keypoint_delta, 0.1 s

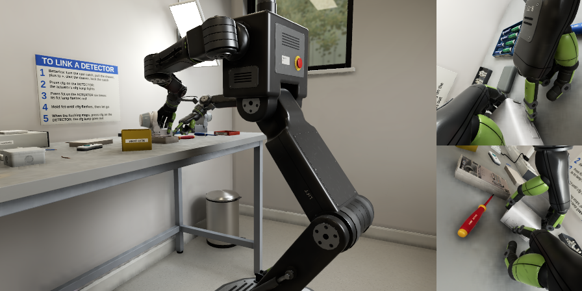R -165 143 1543, -11 99 -7, -87 -13 -48, 0, tips 33 78 95, 31 129 111, 6 40 64, -10 37 59, -22 38 55. L -254 99 1479, -22 97 -9, 42 1 -91, 75, tips 15 -3 124, 21 -92 126, 4 -93 125, -12 -93 122, -29 -99 105. Base. Camera 988, 0 12 99, 100 1 0

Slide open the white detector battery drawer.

R504515499515500509515503509t500500500i496475513m500500500r500500500l500500501 L500508499495499512509501485t503454492i500527499m501513498r500507500l499500500 B500500500
